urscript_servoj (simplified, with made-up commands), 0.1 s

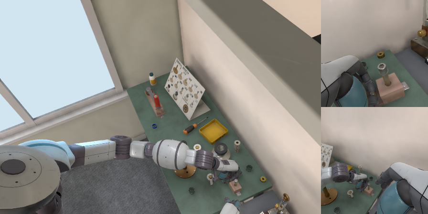R joints 48 57 -21 125 73 -70 40, 595 -194 316, -12 46 -88, 97 26 0, 119, tips 21 -14 152, 30 130 154, 6 130 155. L joints 57 21 -50 84 23 -62 51, 806 8 9, 0 -21 -98, -100 0 0, 0, tips 24 -43 133, 27 -70 135, 8 -54 92. Torso joints 514. Camera 399 -511 1438, 15 62 -77, 90 -40 -15
right: servoj([0.8334, 0.9992, -0.3749, 2.1815, 1.2810, -1.2213, 0.7021])
right: rq_move(0)
right: set_thumb([0.021, -0.014, 0.152])
right: set_index([0.030, 0.130, 0.154])
right: set_middle([0.006, 0.130, 0.155])
left: servoj([0.9945, 0.3653, -0.8739, 1.4622, 0.3941, -1.0848, 0.8839])
left: rq_move(255)
left: set_thumb([0.024, -0.043, 0.133])
left: set_index([0.027, -0.070, 0.135])
left: set_middle([0.008, -0.054, 0.092])
set_torso([0.514])

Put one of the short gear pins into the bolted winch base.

right: servoj([0.8331, 0.9997, -0.3745, 2.1824, 1.2809, -1.2212, 0.7026])
left: servoj([1.0023, 0.3716, -0.8660, 1.4904, 0.4023, -1.1142, 0.8842])
left: set_thumb([0.025, -0.046, 0.132])
left: set_index([0.028, -0.067, 0.134])
left: set_middle([0.009, -0.054, 0.088])
